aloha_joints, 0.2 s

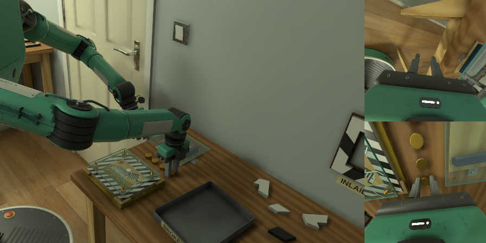R joints 77 5 -101 56 -94 73 -85, 691 8 816, 0 0 -100, 66 75 0, 24. L joints 28 58 -57 111 -134 50 -73, 540 273 774, 43 -28 -86, 72 -47 51, 30. Torso joints 667. Base. Camera 713 -883 1529, 0 87 -49, 99 6 10
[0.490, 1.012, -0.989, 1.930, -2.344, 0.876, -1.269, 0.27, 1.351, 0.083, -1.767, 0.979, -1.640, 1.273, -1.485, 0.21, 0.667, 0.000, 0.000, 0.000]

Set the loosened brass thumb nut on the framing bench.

[0.491, 1.012, -0.989, 1.930, -2.344, 0.876, -1.269, 0.27, 1.351, 0.083, -1.767, 0.979, -1.640, 1.274, -1.486, 0.34, 0.667, 0.000, 0.000, 0.000]
